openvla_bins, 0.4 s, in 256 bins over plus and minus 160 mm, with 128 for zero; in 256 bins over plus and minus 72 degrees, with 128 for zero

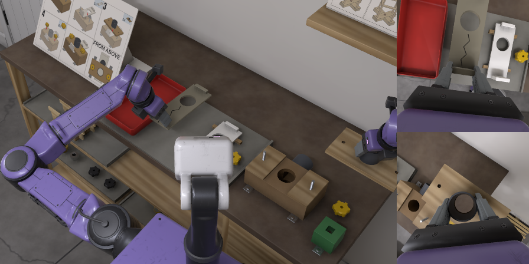R 450 47 1376, -4 27 96, 100 -5 6, 58. L -112 -45 1528, 28 39 88, 75 48 -45, 47. Base. Camera 1199, 1 -68 -73

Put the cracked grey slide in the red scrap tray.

128 128 128 128 128 128 129 71 107 167 128 128 128 101 128 128 128
